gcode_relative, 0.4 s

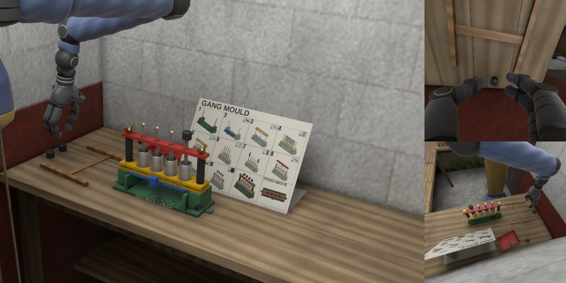R 594 199 130, -2 14 -99, -99 -11 1, 42, tips 0 -33 176, 15 31 178, -15 32 178. Base. Camera -565 -1238 860, 76 52 -39, 58 -81 6

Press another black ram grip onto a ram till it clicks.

G91 G1 X-5.2 Y55.1 Z-47.0 A1.2 B-0.4 C0.1 S42.5
